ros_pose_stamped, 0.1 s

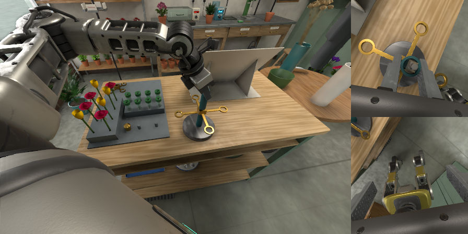R 327 -96 422, 0 0 -100, 0 -100 0, 110. L 477 128 207, 39 -31 -87, -62 -79 0, 26. Base. Head 30 48. Camera 108 39 484, 58 33 -74, 50 -87 0
right_pose: {position: {x: 0.3275, y: -0.0962, z: 0.4223}, orientation: {x: -1.000, y: 0.001, z: 0.000, w: 0.001}}
right_gripper: {position: 0.1100}
left_pose: {position: {x: 0.4772, y: 0.1281, z: 0.2065}, orientation: {x: 0.913, y: -0.317, z: 0.245, w: 0.085}}
left_gripper: {position: 0.0255}
base: {forward: 0.0000, left: 0.0000, turn_left: 0.000}
head: {pan: 0.523, tilt: 0.837}

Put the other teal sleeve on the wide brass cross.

right_pose: {position: {x: 0.3273, y: -0.0962, z: 0.4224}, orientation: {x: -1.000, y: 0.000, z: 0.000, w: 0.001}}
left_pose: {position: {x: 0.4772, y: 0.1281, z: 0.2015}, orientation: {x: 0.912, y: -0.317, z: 0.245, w: 0.085}}
left_gripper: {position: 0.0003}
base: {forward: -0.0001, left: 0.0000, turn_left: 0.000}
